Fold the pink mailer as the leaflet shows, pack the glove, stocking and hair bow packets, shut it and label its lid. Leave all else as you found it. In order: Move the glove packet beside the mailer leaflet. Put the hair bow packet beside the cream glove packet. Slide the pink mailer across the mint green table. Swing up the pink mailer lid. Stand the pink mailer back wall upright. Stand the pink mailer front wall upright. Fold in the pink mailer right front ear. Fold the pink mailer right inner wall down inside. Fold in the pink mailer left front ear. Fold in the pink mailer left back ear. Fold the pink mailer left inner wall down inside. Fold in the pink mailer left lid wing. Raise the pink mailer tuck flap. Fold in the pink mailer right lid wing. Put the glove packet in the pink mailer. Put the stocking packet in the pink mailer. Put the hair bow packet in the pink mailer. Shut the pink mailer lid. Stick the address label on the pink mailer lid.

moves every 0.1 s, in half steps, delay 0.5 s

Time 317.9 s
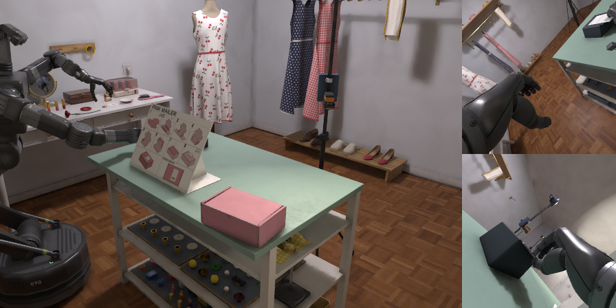C522 R438659705589546491546415525004t515535625i521554626m504553625r487554621l472556610e340636640 L325628778520598508409521463067t515494625i521412625m504412625r487411622l473411609e244582828

hold
Ri499490497
hold
hold
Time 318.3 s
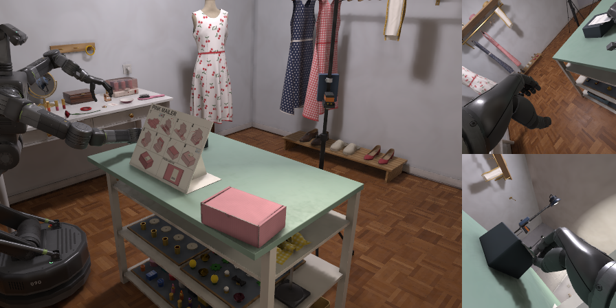C522 R438659705589545491546415525000t515538625i521555626m504551626r487550622l472552610e340636640 L325628778520598508409521463067t515494625i521412625m504412625r487411622l473411609e244582828

hold
hold
hold
R500486500
R500470500
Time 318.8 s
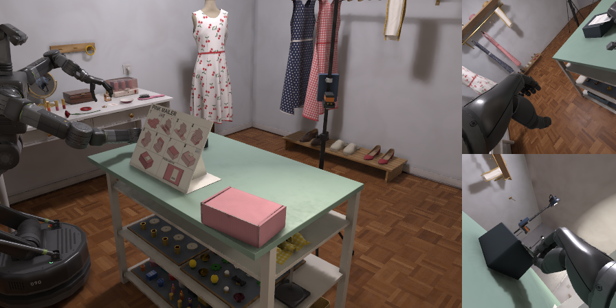C522 R438658705589545491546415525000t515539624i521553626m504550625r487547621l472549610e340636640 L325628778520598508409521463067t515494625i521412625m504412625r487411622l473411609e244582828

R502456502
R504454502t501509497i500494497
R506450504t501507498i500496498m501497499
R506450506
R508448508t501506498m501497498
R508446508i499495498e510472504
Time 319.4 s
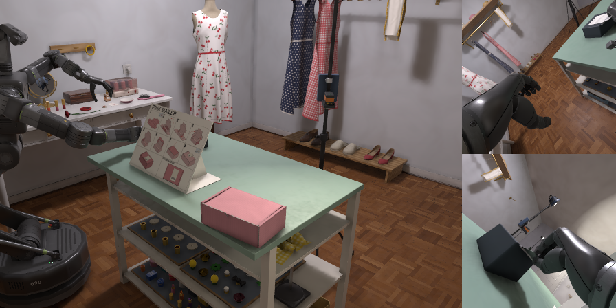C522 R438656706589545491546415525000t515539624i521551626m503550625r487547621l472549610e340635640 L326628778520598508409521463067t515494625i521412625m504412625r487411622l473411609e244582828

R506440506
R504438502
R500436498
R496440496
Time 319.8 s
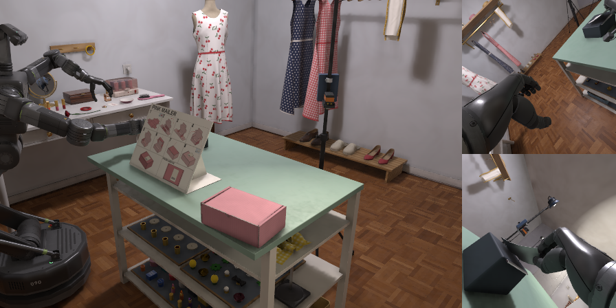C522 R440647707589546491546415525000t515540624i521551625m504551625r487547621l472549610e342632639 L325628778520598508409521463067t515494625i521412625m504412625r487411622l473411609e244582828

R494460496
hold
R498498498
hold
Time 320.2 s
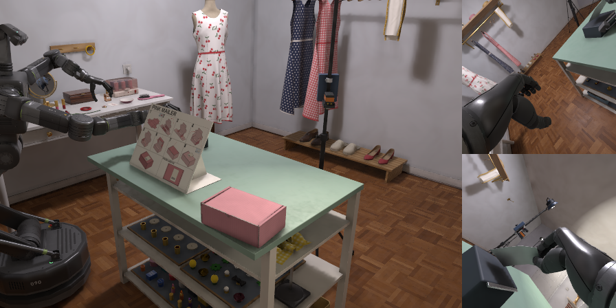C522 R441635708589546491546415525000t515540623i521551625m504551625r487547621l472549610e344627639 L326628778520598508409521463067t515494625i521412625m504412625r487411622l473411609e244582828

hold
R462490514e500496494
R426480528e500498490
R408476534e498500492
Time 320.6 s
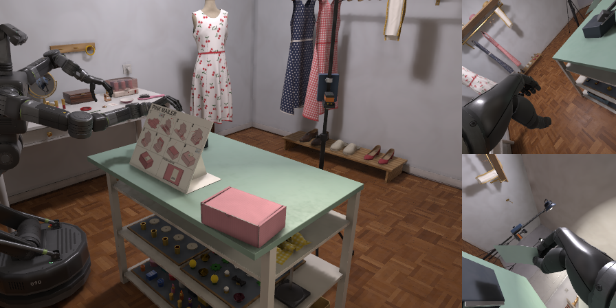C522 R441627708589546491546415525000t515540623i521551625m504550625r487547621l472549610e344624638 L325628778520598508409521463067t515494625i521412625m504412625r487411622l473411609e244582828

R410478530t501507498i500494498m500496498e498504496
R412480522500494498500t502509498e496504486
R412486514500488498500t502509497i500493497e494506472
R410488504500478496500m500495498e490502450
